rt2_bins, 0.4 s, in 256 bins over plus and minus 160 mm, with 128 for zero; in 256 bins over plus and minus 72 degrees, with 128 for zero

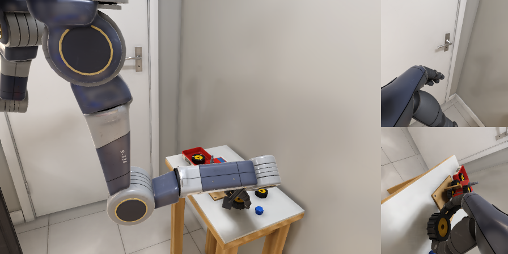R 476 -272 57, 40 -6 -91, 14 99 0, 52, tips 15 12 125, 24 80 126, 6 79 126, -10 41 58, -21 40 53. L 307 420 435, 55 -35 -76, -58 -81 -5, 96, tips 15 12 123, 21 -106 124, 4 -106 125, -13 -107 122, -28 -104 102. Base. Camera -68 -589 579, 64 64 -42, 73 -68 5

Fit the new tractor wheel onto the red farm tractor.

0 131 138 190 128 128 136 155 128 128 128 128 128 128 128 128 128 127 129 128 128 128 128 128 128 128 128 128 128 0 128 128 128 128 128 128 128 128 128 128 128 128 128 128 128 128 128 128
